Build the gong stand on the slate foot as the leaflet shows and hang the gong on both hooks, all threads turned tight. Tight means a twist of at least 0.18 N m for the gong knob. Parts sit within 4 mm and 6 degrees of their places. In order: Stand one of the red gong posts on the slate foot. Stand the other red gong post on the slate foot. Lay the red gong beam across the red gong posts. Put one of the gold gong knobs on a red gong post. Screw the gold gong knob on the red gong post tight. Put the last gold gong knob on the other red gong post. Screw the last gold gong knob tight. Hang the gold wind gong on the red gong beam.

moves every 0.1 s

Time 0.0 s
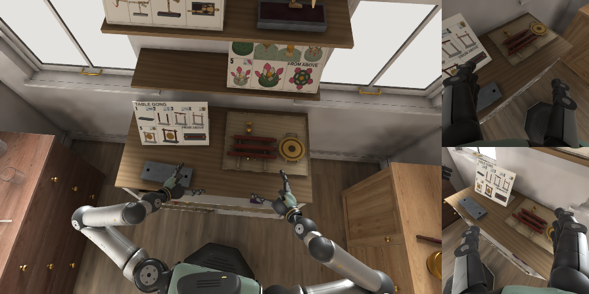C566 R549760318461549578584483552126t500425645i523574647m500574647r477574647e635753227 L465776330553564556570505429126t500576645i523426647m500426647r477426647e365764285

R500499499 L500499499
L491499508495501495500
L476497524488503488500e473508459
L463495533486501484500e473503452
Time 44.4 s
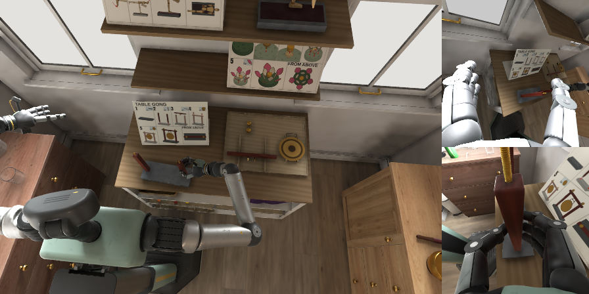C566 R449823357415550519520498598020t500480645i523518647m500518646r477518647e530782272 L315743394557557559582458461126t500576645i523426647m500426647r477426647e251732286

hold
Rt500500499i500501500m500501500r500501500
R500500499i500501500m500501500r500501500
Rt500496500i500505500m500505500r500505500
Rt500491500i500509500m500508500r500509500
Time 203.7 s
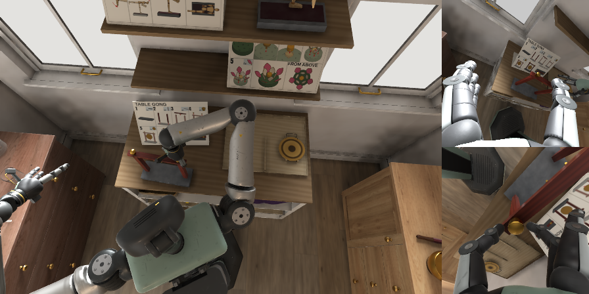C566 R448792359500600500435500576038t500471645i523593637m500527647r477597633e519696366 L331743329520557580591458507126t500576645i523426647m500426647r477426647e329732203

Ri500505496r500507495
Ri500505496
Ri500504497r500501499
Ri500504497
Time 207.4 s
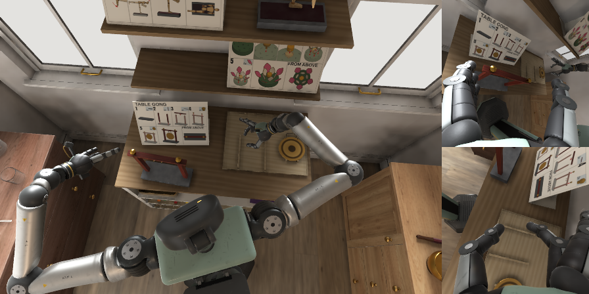C566 R540794385438579502478481596038t500471645i523602629m500527647r477600631e624732318 L387743351552556565580442486126t500576645i523426647m500426647r477426647e347733234

B481456446
B485464456
B490477471
B495489486
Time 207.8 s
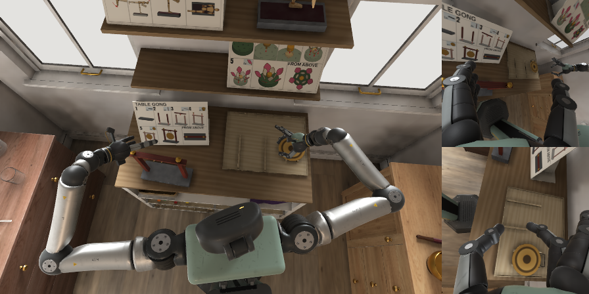C566 R575794374439578510491480598038t500471645i523602629m500527647r477600631e649731298 L419743361559556557578442476126t500576645i523426647m500426647r477426647e363733250

B499491489
B500480478
B499466462
B498454449
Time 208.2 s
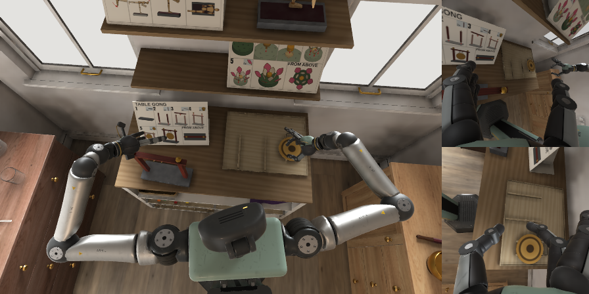C566 R588793370441579514497481598038t500471645i523602629m500527647r477600631e661731288 L430745368564555553575441471126t500576645i523426647m500426647r477426647e372733261

B497446441
B496443439
B496445441
B496452447
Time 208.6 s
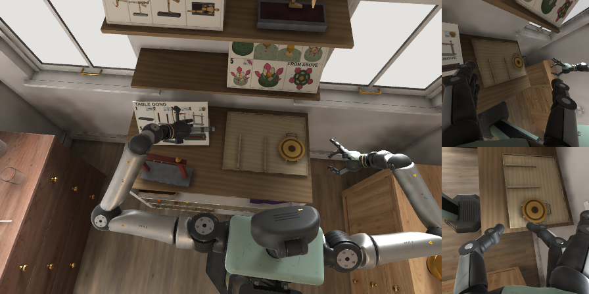C566 R637795353443578525516481597038t500471645i523602629m500527647r477600631e690732260 L483743379572557541570442457126t500576645i523426647m500426647r477426647e401733285

B497464459
B499477473
B500490488
B503491488
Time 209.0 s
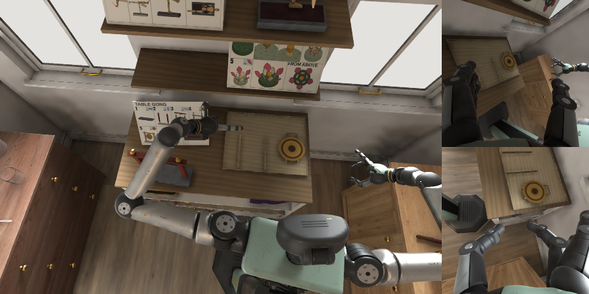C566 R657794342445578530524480595038t500471645i523602629m500527647r477600631e702731245 L505743381575556535566442451126t500576645i523426647m500426647r477426647e416733294

B507480475
B511465458
B513453445
B515446437
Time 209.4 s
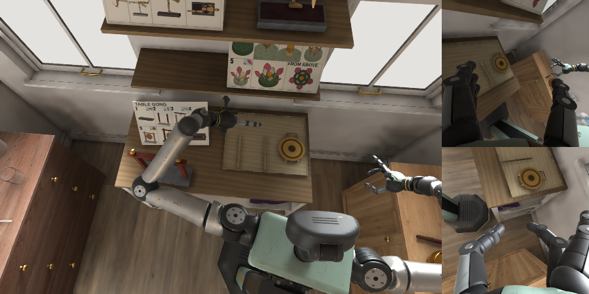C566 R679794331450579535534480592038t500471645i523602629m500527647r477600631e715731229 L533744387579556525559441444126t500576645i523426647m500426647r477426647e437733312

B515444434
B514447438
B512455446
B509467459
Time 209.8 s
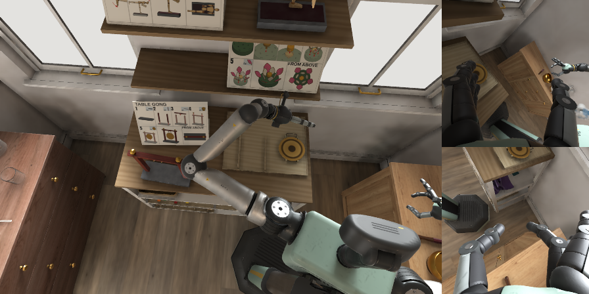C566 R720795305457578545551481584038t500471645i523602629m500527647r477600631e733732199 L587743387582557511548442434126t500576645i523426647m500426647r477426647e475733330

B505481475
hold
hold
hold
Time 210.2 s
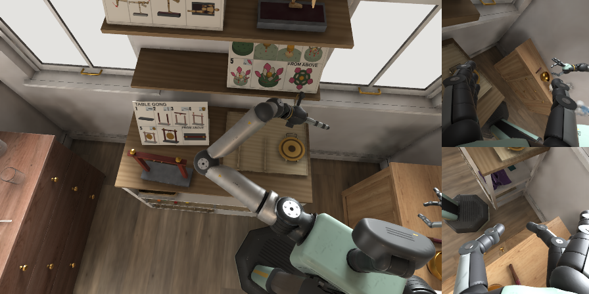C566 R726794298459579546554480582038t500471645i523602629m500527647r477600631e736731191 L596743386582556507545442432126t500576645i523426647m500426647r477426647e484733334

hold
hold
hold
hold
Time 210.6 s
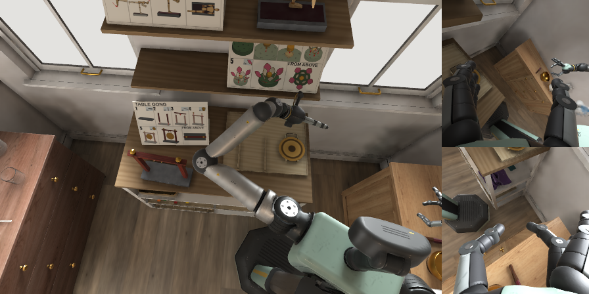C566 R726794299459579546554480582038t500471645i523602629m500527647r477600631e736731192 L596744386582556507545442432126t500576645i523426647m500426647r477426647e484733335

hold
hold
hold
Li500499500r500499500
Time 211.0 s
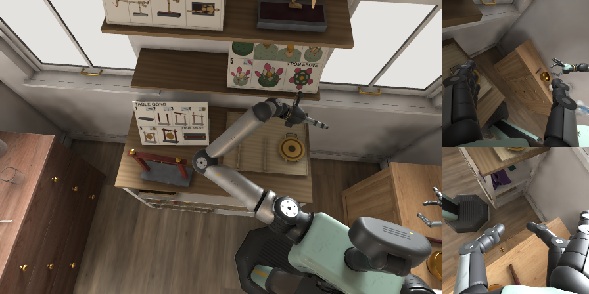C566 R726794299459579546554480582038t500471645i523602629m500527647r477600631e736731192 L596744386583556507545442432126t500576645i523426647m500426647r477426647e484733334

Li500493497r500493497
Li500486493r500486493
Li500482490r500482490
Li500480487r500480487
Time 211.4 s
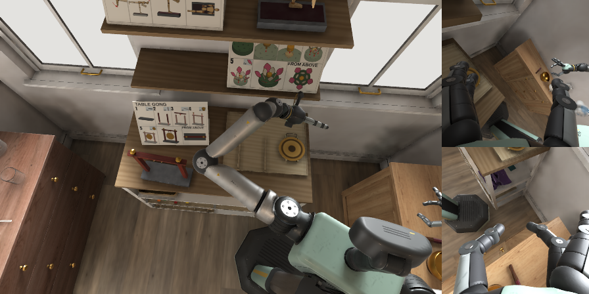C566 R726794299459579546554480582038t500471645i523602629m500527647r477600631e736731192 L596744386582556507545442432126t500576645i523414641m500426647r477414641e484733334

Li500485489r500485489
Li500490492r500490492
hold
hold
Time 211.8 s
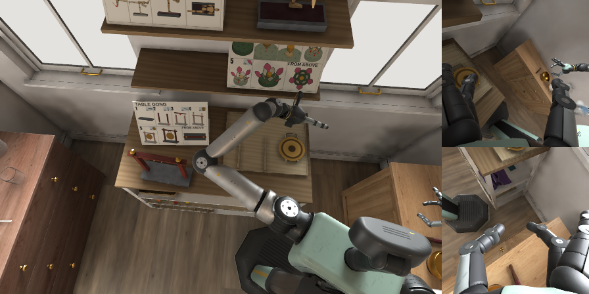C566 R726794299459579546554480582038t500471645i523602629m500527647r477600631e736731192 L596744386583556507545442432126t500576645i523398630m500426647r477398630e484733334

L505510503494490498500t500497500m500503500
L510521508488480497500t500494500m500506500
L512525510485476496500t500491500m500509500
L512524510486476495500t500490500m500510500
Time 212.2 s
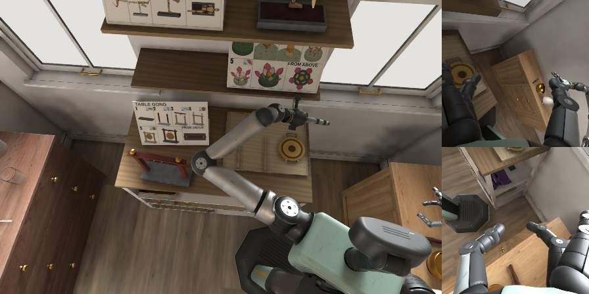C566 R726794299459579546554480582038t500471645i523602629m500527647r477600631e736731192 L600751390582555518556431454120t500570645i523398629m500432647r477398629e483733333

L512525511486477495500t500490500m500510500
L512526511486477494500t500492500m500511500
L512527512486476493500t500493500m500511500
L511525512487476493500t500494500m500511500
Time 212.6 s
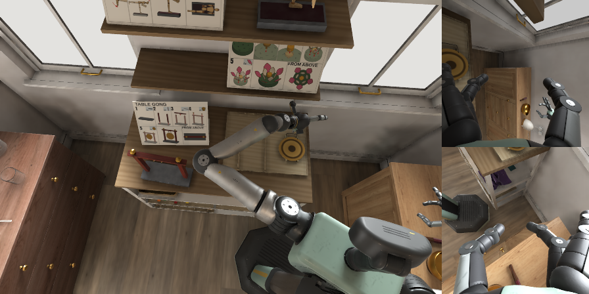C566 R726794299459579546554480582038t500471645i523602629m500527647r477600631e736731192 L606762396577554534559420491096t500560646i523398629m500446647r477398629e484734335

L510525512488476492500t500494499m500511500
L510525512489477491500t500493499m500511500
L509526513489476490500t500492499m500511500
L508525514490476490500t500491500m500512500
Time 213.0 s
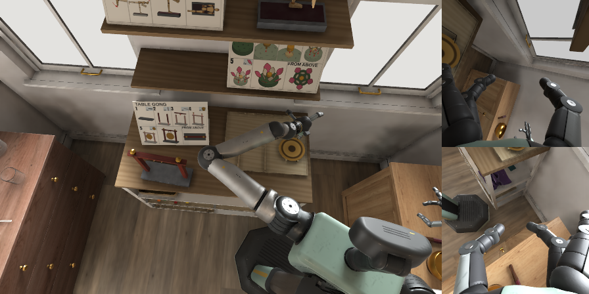C566 R726794299459579546554480582038t500471645i523602629m500527647r477600631e736731192 L610774403569552550545414526076t500552645i523398629m500459647r477398629e489740341

L508525514490477489500t500491500m500512500
L508524513491477488500t500491500m500512500
L506524512491476488500t500491500m500512500
L505523512492476488500t500491500m500512500
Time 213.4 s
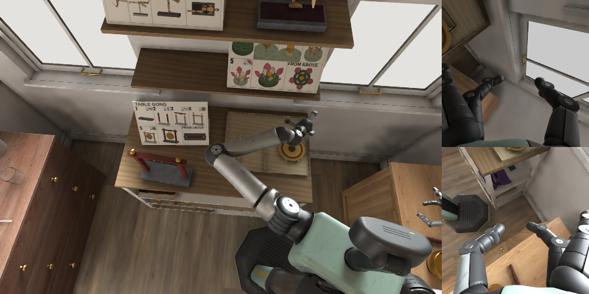C566 R726794299459579546554480582038t500471645i523602629m500527647r477600631e736731192 L613785410558549565515415550052t500543645i523398629m500473647r477398629e496748348

L505523512493477488500t500490500m500512500
L505523512493476487500t500489500m500506500e523522515
L504522512494476486500t500488500m500506500
L504521511495476486500t500488500
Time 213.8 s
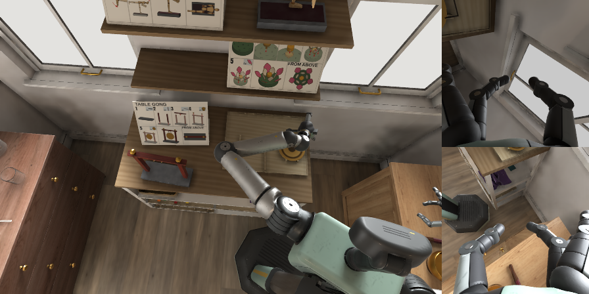C566 R726794299459579546554480582038t500471645i523602629m500527647r477600631e736731192 L615795416542547578479422559031t500532645i523398629m500483647r477398629e505757353

L503521510495477487500t500487500
L502520509495477486500
L502521509495476486500t500493497i500502502m500512495r500502502
L502520510495476486500t500498500i500499500m500500499r500499500
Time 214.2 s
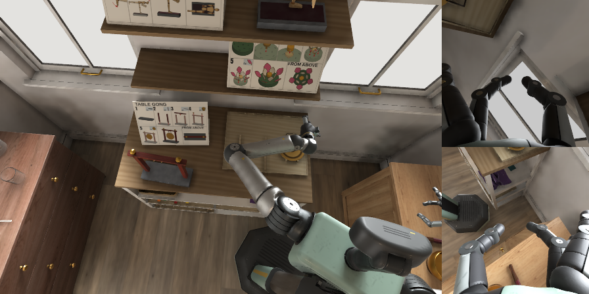C566 R726794299459579546554480582038t500471645i523602629m500527647r477600631e736731192 L616805421522547585444435551014t500520645i523398629m500488646r477398629e516769356

L502519509495477487500t500497500m500498500
L501519508495476487500t500494499i500501501m500505498r500501501
L501519508495476486500t500486495i500504503m500520491r500504504
L501519509496476486500t500500501i500499499m500497501r500499499
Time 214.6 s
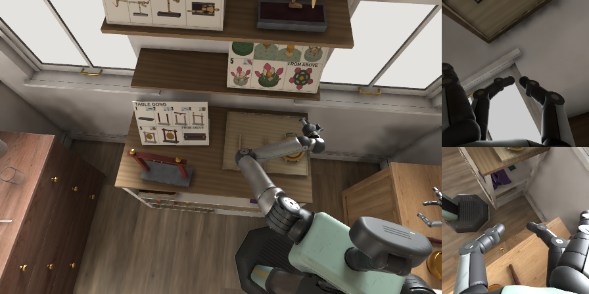C566 R726794299459579546554480582038t500471645i523602629m500527647r477600631e736731192 L617814425502552585417453531001t500514643i523400631m500495643r477399631e528782355

L500517509495476487500t500502502i500497497
L499517507494476487500t500504502i500496496
L498518506494476487500i500496496
L497517507494476487500i500497498
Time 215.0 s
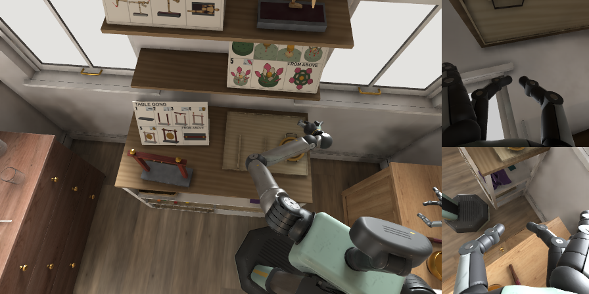C566 R726794299459579546554480582038t500471645i523602629m500527647r477600631e736731192 L616823429483561577404473500012t500516645i523401632m500486646r477397629e541792352

L497516507494477488500i500498498
L497515506493477488500i500497497
L496514506493477487500
L495514505492477487500
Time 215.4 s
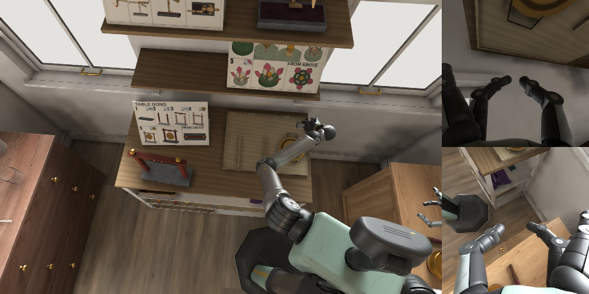C566 R726794299459579546554480582038t500471645i523602629m500527647r477600631e736731191 L615831431471573561406490468013t500516645i523398630m500486646r477397629e554797349

L494514505492477487500
L495513505492477488500
L494512504492477488500
L494511503491477487500
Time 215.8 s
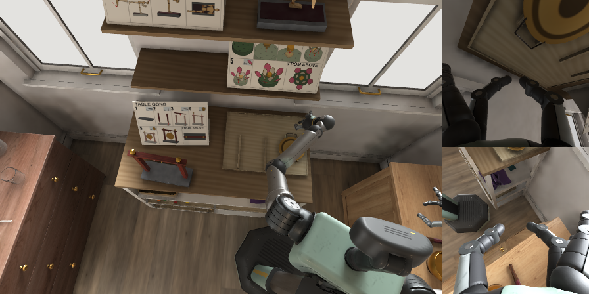C566 R726794299459579546554480582038t500471645i523602629m500527647r477600631e736731191 L613837433468586540422500437013t500516645i523398629m500486646r477397629e566798348

L493511503491477487500
L493512502491477487500
L493511502491477488500
L492510501490478488500
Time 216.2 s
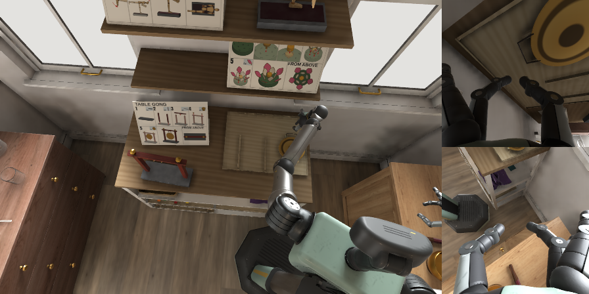C566 R726794299459579546554480582038t500471645i523602629m500527647r477600631e736732191 L610843434476596517449502414013t500516645i523397629m500486646r477397629e575795348

L491510500490477488500
L491510499490477488500
L491509500490477488500
L492509499491479489500
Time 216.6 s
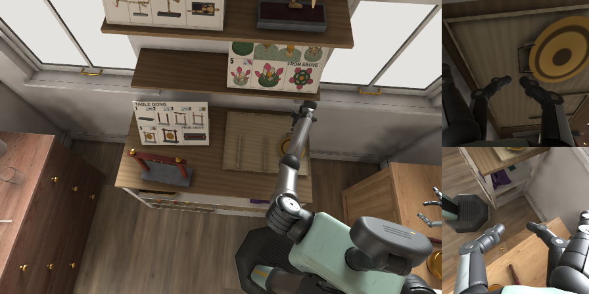C566 R726794299459579546554480582038t500471645i523602629m500527647r477600631e736732191 L608848433492600495481494402013t500516645i523397629m500486646r477397629e580789351

L494506499495487493500
hold
L499498499500500500500
L499498499500500500500
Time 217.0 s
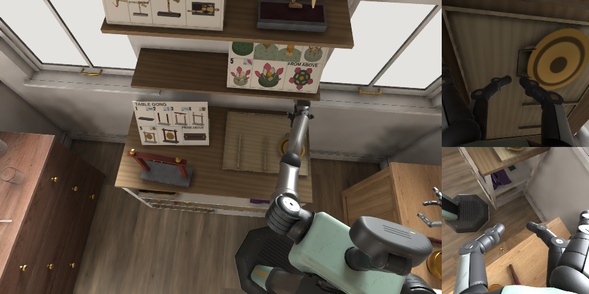C566 R726794299459579546554480582038t500471645i523602629m500527647r477600631e736732191 L607850433499599489492489401013t500516645i523397629m500486646r477397629e580787353

hold
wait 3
L498499499
L497499500
hold
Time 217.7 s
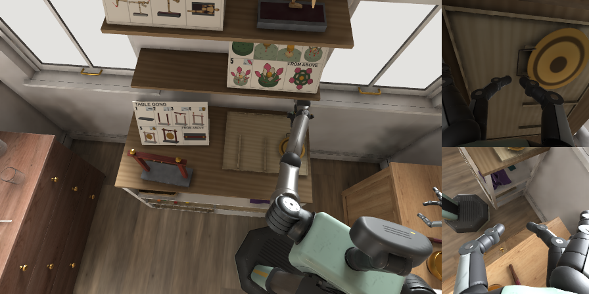C566 R726794299459579546554480582038t500471645i523602629m500527647r477600631e736732191 L606850433499599490492490401013t500516645i523397629m500486646r477397629e580787353

L498499500
hold
hold
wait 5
L502510497
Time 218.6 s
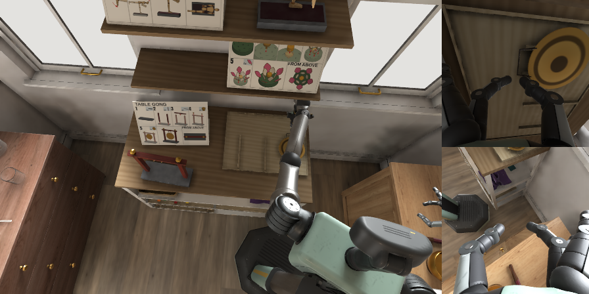C566 R726794299459579546554480582038t500471645i523602629m500527647r477600631e736732191 L606850433499599490492490401013t500516645i523397629m500486646r477397629e580787353

L506520495
L506521495
L504516497
L502514497
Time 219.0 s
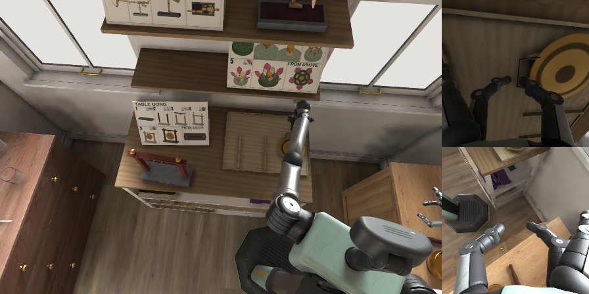C566 R726794299459579546554480582038t500471645i523602629m500527647r477600631e736732191 L609859432499599489492489401013t500516645i523397629m500486646r477397629e582786353

L500512497
L499510497
L498509497t500498500m500501500
L498505497t500499500m500504500
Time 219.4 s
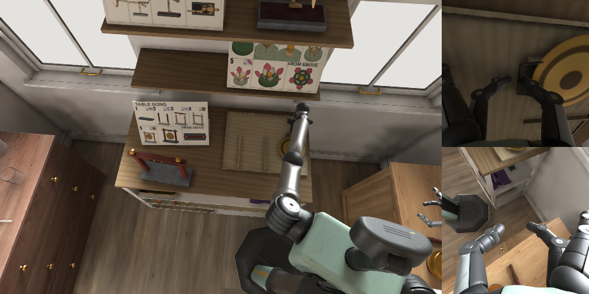C566 R726794299459579546554480582038t500471645i523602629m500527647r477600631e736732191 L609864431499599489492489401012t500516645i523397629m500486646r477397629e582785353

L498501497
L499499497m500504500
L498499497t500501500m500504500
L498499497t500501500m500504500
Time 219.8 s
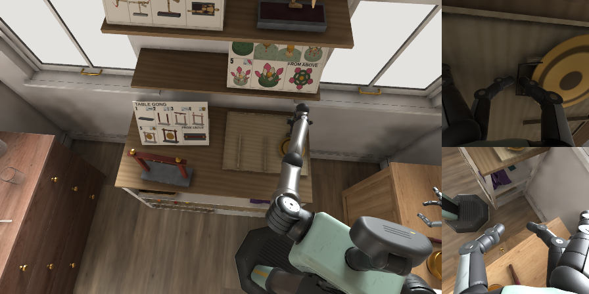C566 R726794299459579546554480582038t500471645i523602629m500527647r477600631e736732191 L609864431499599490492490401006t500515645i523397629m500491646r477397629e582787352

Lm500504500
Lt500501500m500502500
Lt500497499i500501501m500505498r500501501
Lt500492498i500505504m500511495r500504504
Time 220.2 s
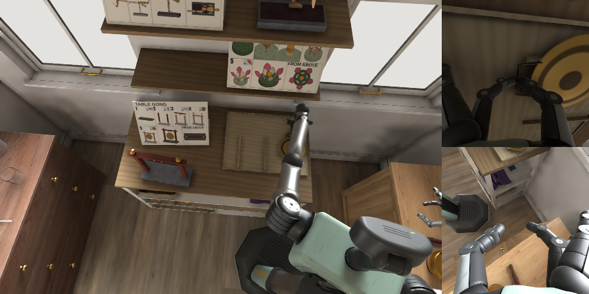C566 R726794299459579546554480582038t500471645i523602629m500527647r477600631e736732191 L609864431499599490492489401001t500513644i523398629m500495646r477398629e582787352

Lt500489496i500506505m500514492r500506505
L499497498i500506505r500507506
L499490498503500499500i500506505m500514493r500508506
L499483497507499499500t500493497i500506505r500506504
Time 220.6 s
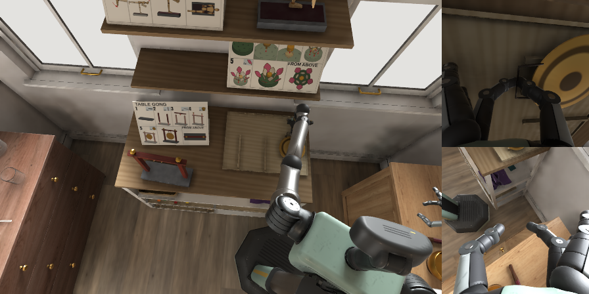C566 R726794299459579546554480582038t500471645i523602629m500527647r477600631e736732191 L609861430500600493492493401000t500508643i523405635m500501642r477407637e582790350

L499480494509499499500i500507505
L499478493509500499500t500493498i500507504m500509496r500505503
L499475492509500499500t500494498i500506504m500509495r500506504
L499473490510500499500t500493498i500506504m500511494r500506504
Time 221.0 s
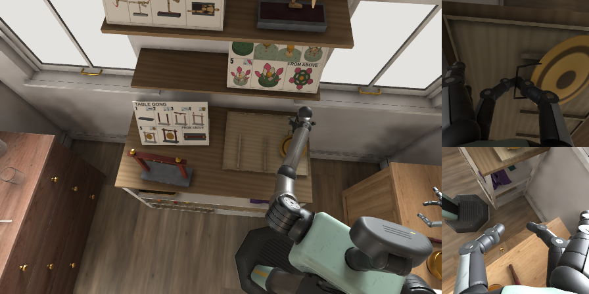C566 R726794299459579546554480582038t500471645i523602629m500527647r477600631e736732191 L609851428501600508493508401000t500506642i523413641m500502643r477413641e577802341

L498472487511500499500t500493497i500506504
L498471485512500499500i500503502r500501500
L497471482512500499500m500513493r500499499
L497471478512500499500t500493497i500499499r500500499
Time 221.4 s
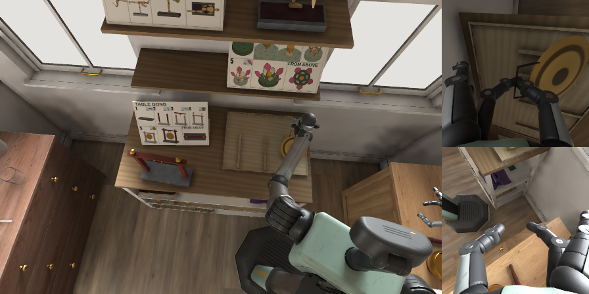C566 R726794299459579546554480582038t500471645i523602629m500527647r477600631e736732191 L608839421502597526493526404000t500506643i523416643m500501644r477416642e568810332

L497473475513500499500t500492497i500498499m500513493r500502501
L497476473513500499500i500499499m500514492r500504502
L497479472513500499500r500505502
L496481471512500499500t500491496i500500499m500516491r500503501
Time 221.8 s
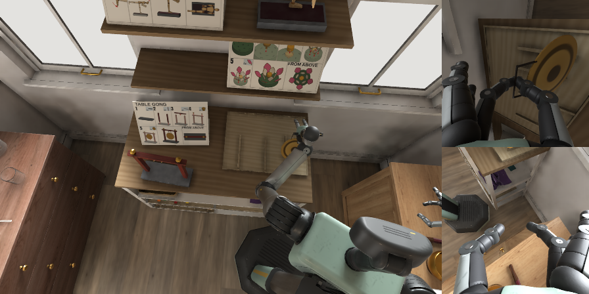C566 R726794299459579546554480582038t500471645i523602629m500527647r477600631e736731192 L608828410503589545493545411000t500506643i523416643m500499646r477420644e553815325

L496485470512500499500i500502501r500503501
L496488470512500499500i500504502
L496491472510500499500i500505502
L497493474509500499500t500491496i500503501m500519489
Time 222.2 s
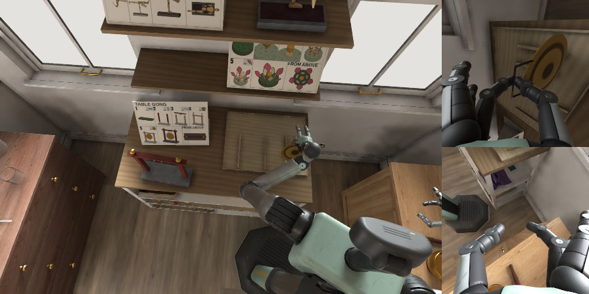C566 R726794298459579546554480582038t500471645i523602629m500527647r477600631e736731192 L607823398504580560494560420000t500506643i523420644m500496647r477422645e533812325

L497495476508500499500i500503501
L497496478508500499500
L497495482506500499500
L497493486504500499500
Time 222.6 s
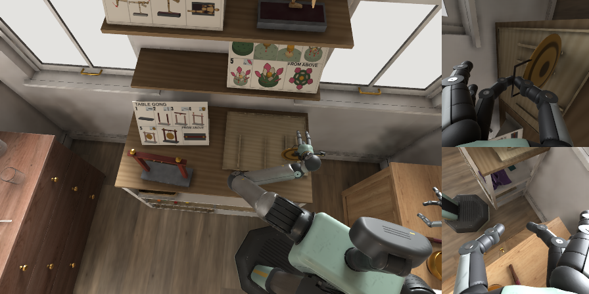C566 R726794299459579546554480582038t500471645i523602629m500527647r477600631e736731192 L606821390505573568495568427000t500505643i523422645m500499646r477422645e518801333

L498487490503500500500t500494497i500504502m500516491r500504502
L499479493503500500500t500492496i500502501m500516491r500502501
L499473495
L499469497t500491496r500499499
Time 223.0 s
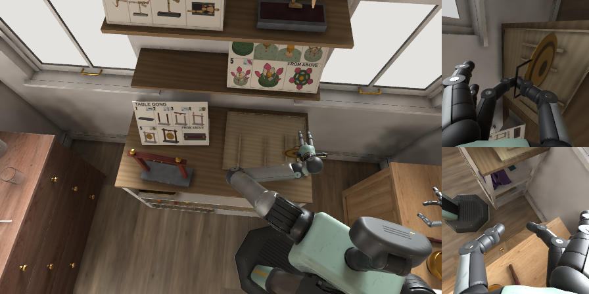C566 R726794299459579546554480582038t500471645i523602629m500527647r477600631e736731192 L606812387505571571495571430000t500506643i523424646m500501645r477424646e517796338

L499468498i500499499
L499471499e512501507
L499482500r500499500
L499493500
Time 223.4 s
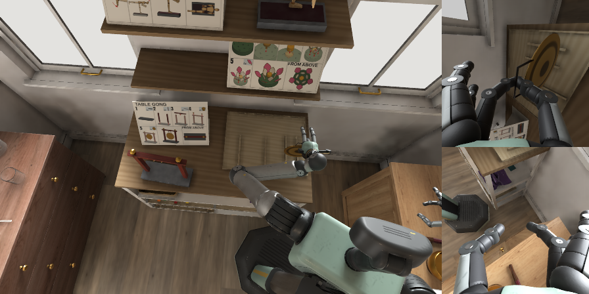C566 R726794299459579546554480582038t500471645i523602629m500527647r477600631e736731192 L606803387505571570495571429000t500506643i523423645m500502645r477423645e521797340

Lm500515491
hold
hold
hold
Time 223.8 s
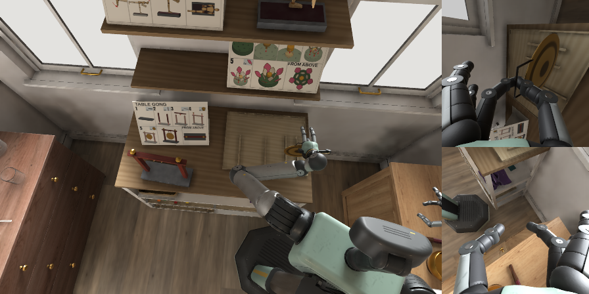C566 R726794299459579546554480582038t500471645i523602629m500527647r477600631e736731192 L606803387505571570495571429000t500506643i523423645m500502645r477423645e521796340

hold
hold
hold
L499499500
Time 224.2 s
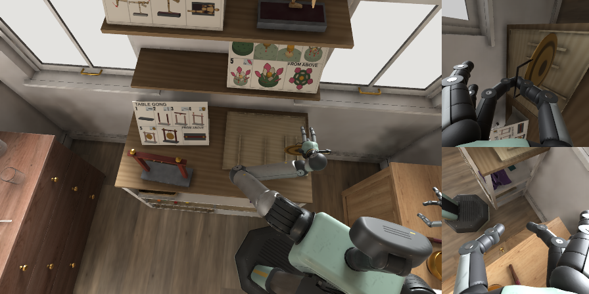C566 R726794299459579546554480582038t500471645i523602629m500527647r477600631e736731192 L606803387505571570495571429000t500506643i523423645m500502645r477423645e521796340

hold
hold
hold
B498500503
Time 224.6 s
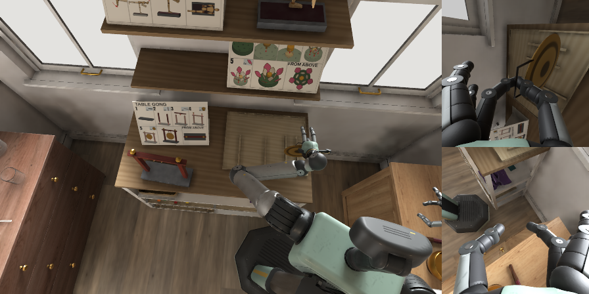C566 R726794299459579546554480582038t500471645i523602629m500527647r477600631e736731192 L606803387505571570495571429000t500506643i523423645m500502645r477423645e521797340

B492500514
B483500528
B475499543
L496497496 B468499554
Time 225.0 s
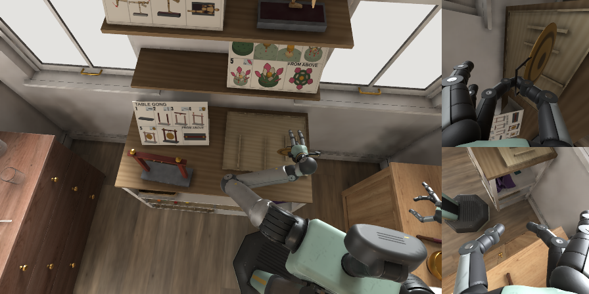C566 R715794305454579542546481587038t500471645i523602629m500527647r477600631e736732197 L587803381498571571502571429000t500506643i523423645m500502645r477423645e510796328

B463499563
B460498568
B458498572
Lt500490495 B458498572
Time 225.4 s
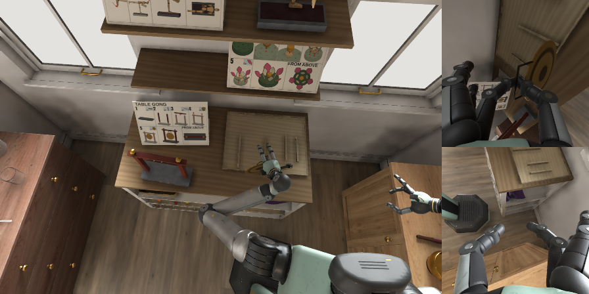C566 R690794312447579531527480594038t500471645i523602629m500527647r477600631e733731211 L549803360483571569516571431000t500506644i523423645m500502645r477423645e485796294

B462498565
B466498559
B472499548
B480500535
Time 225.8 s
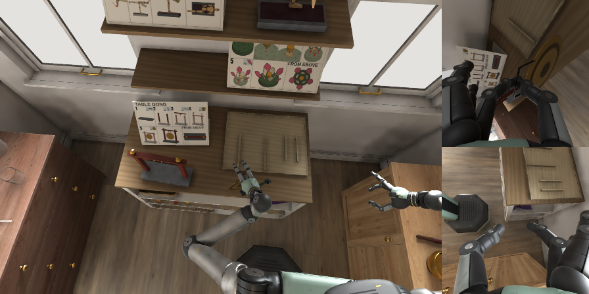C566 R670794314443579522511480597038t500471645i523602629m500527647r477600631e729731223 L523803338473571565528571435000t500506644i523423645m500502645r477423645e470797260

B488500521
hold
hold
hold
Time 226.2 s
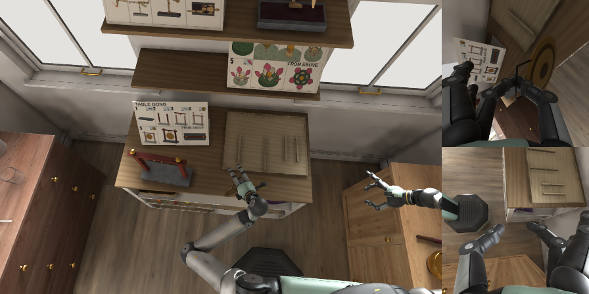C566 R668795315442579521509481598038t500471645i523602629m500527647r477600631e728731226 L520803336471571564529571435000t500506644i523423645m500502645r477423645e468797253

hold
hold
hold
hold
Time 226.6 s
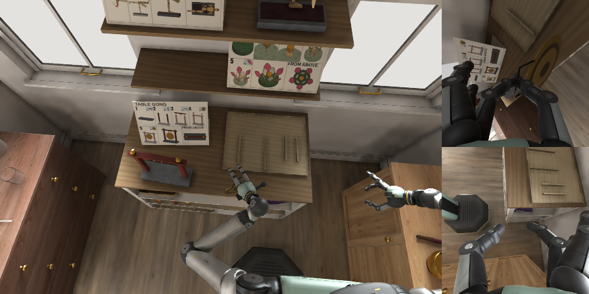C566 R668794314442579521509480598038t500471645i523602629m500527647r477600631e728731225 L520803335471571564529571436000t500507644i523423645m500502645r477423645e468796253

hold
hold
hold
L495512509504501501500
